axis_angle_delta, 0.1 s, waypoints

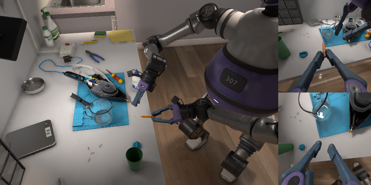R 534 -237 106, 47 -8 -88, -80 -46 -39, 20. L 518 -124 89, 65 -67 -37, -63 -74 25, 6. Camera 934 297 800, -45 -57 -69, -78 62 -1

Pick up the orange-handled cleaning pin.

right position: -0.8 -4.9 -0.7; rotation: 0.26 0.74 -0.62 13.2
left position: -1.7 -1.8 -1.0; rotation: 0.31 -0.35 -0.88 9.2; gripper: 0.0
